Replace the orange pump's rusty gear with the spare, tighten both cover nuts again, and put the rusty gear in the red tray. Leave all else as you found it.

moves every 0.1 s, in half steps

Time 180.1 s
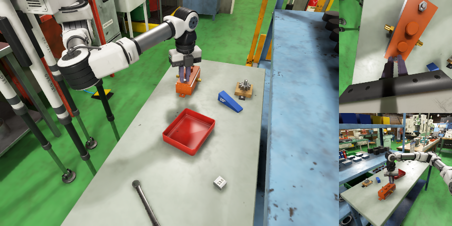C543 R515620426500600499593500538012e440574377

R500500502502388501500e498486500
R499500502502388500500
R499500502500390500500
R499500502500390502500
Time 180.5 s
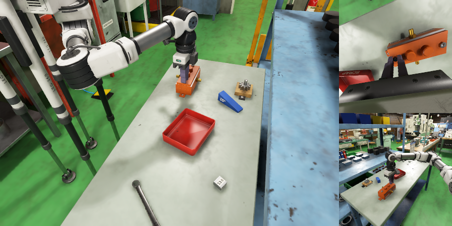C543 R515620426501600500536500593012e440574377

R499500502500390502500
R499500502500394502500
R498500500500406502510
R498500500500444502500
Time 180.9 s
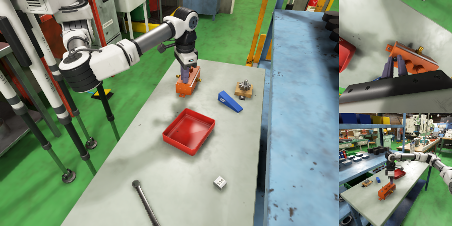C543 R515620426500600500465500594012e440576377

R498500500500480500500
hold
R500500500500506500500
R500500500500540502500
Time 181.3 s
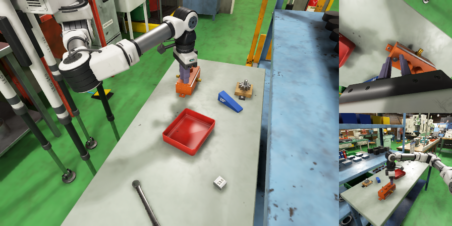C543 R515620426500600500467500594022e440576377

R500500500500576500500
R500500500500598500500
R500500500500608500500
R500500500500612500500
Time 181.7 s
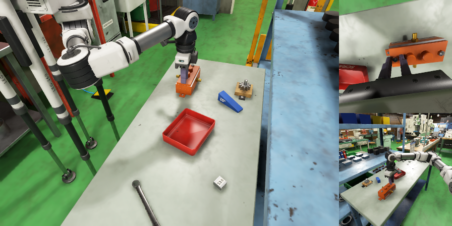C543 R515620426500600500538500592022e440573377

R500500500500612498500
R500500500500610498500
R500500500500610500500
R500500500500612500500
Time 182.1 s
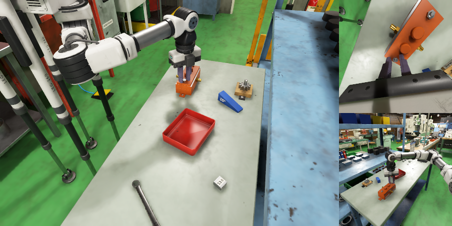C543 R515620426500600500594500535022e439570377

R500500500500612500500e499486502
R500500500500612498500
R500500500498612500500
R500498500500610500500
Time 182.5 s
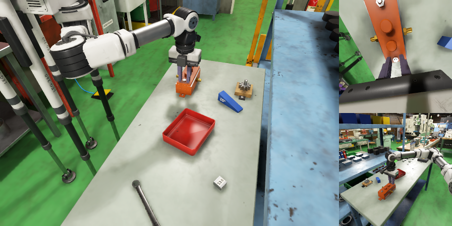C543 R515620426500600500589500455022e439566378

R500500500500610498500
R500500500500612498500
R500500500500612500500
R500500500500612500500e499480504
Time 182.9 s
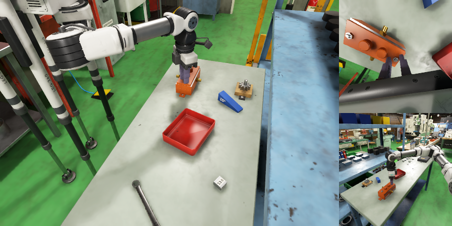C543 R515620426500600500527500404022e438560379

R500500500498612500500
R500500500498610500500
R500500500500610500500
R500500500500612498500
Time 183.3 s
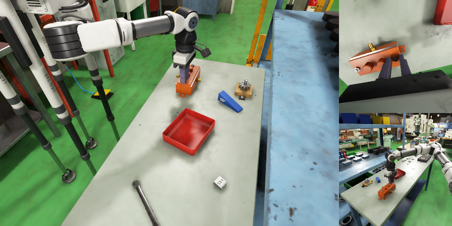C543 R515620426500600500448500414022e438555380

R500500500500612498500e495480505
R500500500500610500500e500506498
R500500498500610500500
R500500500498606500500e500494502
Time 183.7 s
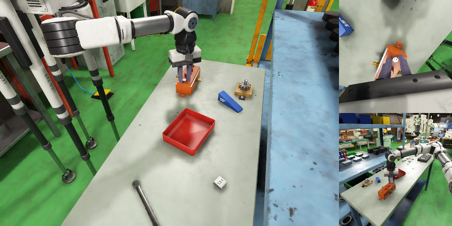C543 R515620426500600500402500479022e437553381

R500498500498592500500e503512497
R500500500500556500500
hold
R500500500500504500500
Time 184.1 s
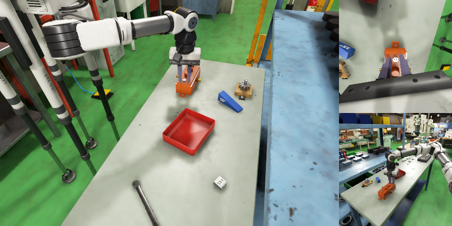C543 R515620426500600500401500514022e437554380

R500500500500500500487
hold
hold
hold
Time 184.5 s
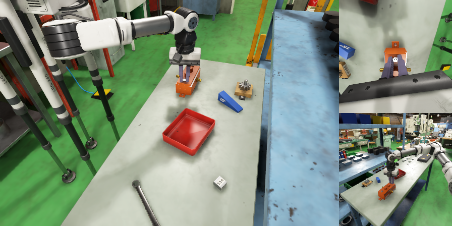C543 R515620426500600500401500514012e437554380

R500500500500500500495
hold
hold
R500500500500500500504
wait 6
R500500500500460500500
R500500502500420500500
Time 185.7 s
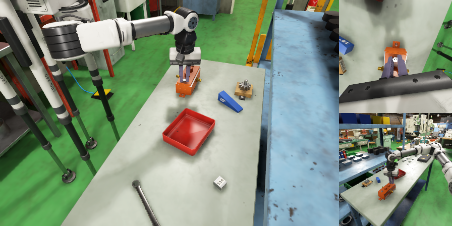C543 R515620426500600500400500494012e437555380

R500500502500400500500e504528493
R500500502500394500500
R500500500500390502500
R500500500502388501500
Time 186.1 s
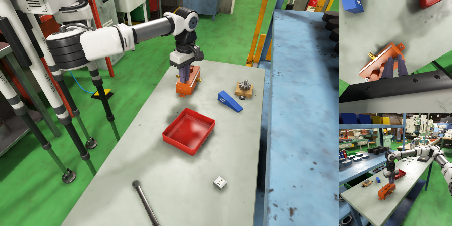C543 R515620426500600500434500425012e438560379

R500500500502388500500
R500500502502388500500e503528495
R500500502500388500500
R500500502500388500500
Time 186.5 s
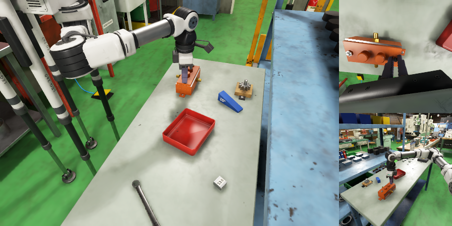C543 R515620426500600499511499401012e439566378

R500500500502390501500
R500500500502390501500
R500500500500388500500
R500500502500388500500e506524499
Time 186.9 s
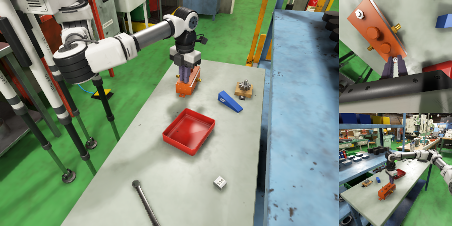C543 R515620426500600500580500440012e439569377

R500500502500388502500
R500500502502388501500
R500500500502388501500
R500500500502390500500
